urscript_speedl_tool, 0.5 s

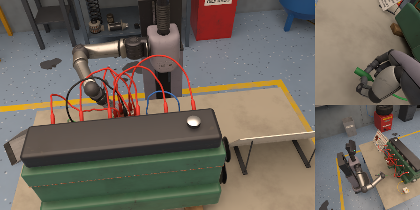R -235 1050 956, 6 96 26, 85 8 -52, 2, tips 15 28 90, 15 47 92, 5 38 53, -8 36 48. Base. Camera 1102, -3 72 69, 100 4 0

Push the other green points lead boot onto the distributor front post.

speedl(in_tool([-0.005, 0.029, -0.037, -0.11, -0.21, 0.69]), a=5)
rq_move(255)
set_thumb([0.000, 0.000, 0.000])
set_index([0.000, 0.000, 0.000])
set_middle([0.000, 0.000, 0.000])
set_ring([0.000, 0.000, 0.000])
set_base([0.000, 0.000, 0.000])
